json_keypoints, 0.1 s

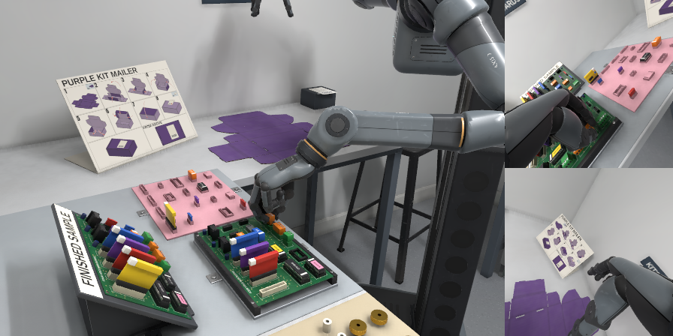R 508 -196 1239, 0 0 -100, 100 0 0, 96, tips 17 -13 122, 29 106 123, 6 107 125, -18 107 121. L 335 486 905, 8 3 -100, -87 -48 -8, 4, tips 17 -37 123, 24 -56 124, 6 -60 124, -14 -43 56. Base. Camera 159 1225 1342, 26 -88 -41, -96 -28 0
{"right": {"points": [507.6, -196.3, 1358.9, 449.5, -196.3, 1238.9, 565.5, -196.3, 1238.9], "thumb": [16.8, -12.7, 121.9], "index": [29.1, 106.0, 123.5], "middle": [5.6, 107.0, 124.6], "ring": [-18.0, 106.8, 121.1]}, "left": {"points": [326.1, 481.7, 1024.5, 324.8, 479.8, 903.9, 346.1, 491.5, 905.9], "thumb": [17.1, -37.4, 122.8], "index": [24.4, -56.4, 123.6], "middle": [5.6, -60.2, 123.9], "ring": [-13.6, -42.9, 56.5]}, "base": [0.0, 0.0, 0.000]}

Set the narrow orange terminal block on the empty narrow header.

{"right": {"points": [507.6, -196.2, 1358.8, 449.7, -196.2, 1238.8, 565.7, -196.2, 1238.8]}, "left": {"points": [326.1, 481.8, 1022.4, 326.8, 480.8, 901.9, 344.3, 490.5, 903.6], "thumb": [16.1, -46.4, 119.8], "index": [25.4, -56.3, 123.6], "middle": [5.6, -51.7, 120.4], "ring": [-13.5, -43.0, 56.5]}}
